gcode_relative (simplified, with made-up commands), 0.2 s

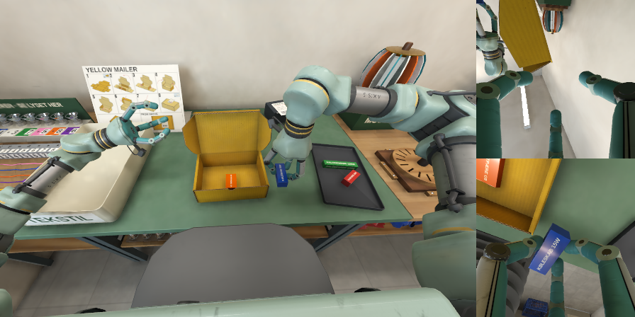R 389 -157 954, 0 -1 -100, -9 -100 1, 28, tips 0 -27 147, 15 12 144, -16 12 144. L 546 214 1042, 33 -93 16, 81 19 -55, 70, tips 0 43 147, 37 -21 147, -37 -21 146. Base. Camera 105 -4 1330, 67 -4 -74, -6 -100 0

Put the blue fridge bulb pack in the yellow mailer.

T1 G91 G1 X16.6 Y44.7 Z-9.6 A0.3 B0.2 C2.5 S13.2
T2 G91 G1 X0.1 Y0.4 Z-0.1 A0.0 B0.0 C0.0 S70.4
